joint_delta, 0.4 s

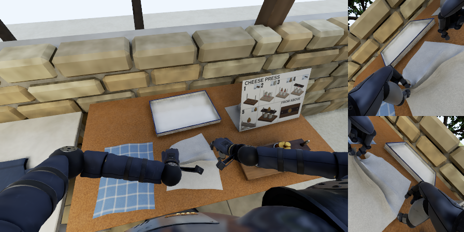R joints 14 68 -68 117 0 -38 70, 359 -271 53, -1 0 -100, 97 26 -1, 28, tips 15 17 125, 15 76 126, 6 44 75, -10 40 66, -22 39 60. L joints 50 10 -110 102 7 -83 103, 351 -58 52, -1 0 -100, -99 16 1, 0, tips 12 -39 122, 17 -53 124, 6 -45 62, -10 -43 56, -22 -42 51. Torso joints 910. Base. Camera 122 -14 752, 58 -11 -81, -19 -98 0

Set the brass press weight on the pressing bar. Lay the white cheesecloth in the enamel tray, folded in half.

R493488500492488497504524t500484500i500516500m500500500r500500500l500500500 L493498497486493510502500t505483493i504518491m500500501r500500500l501501501
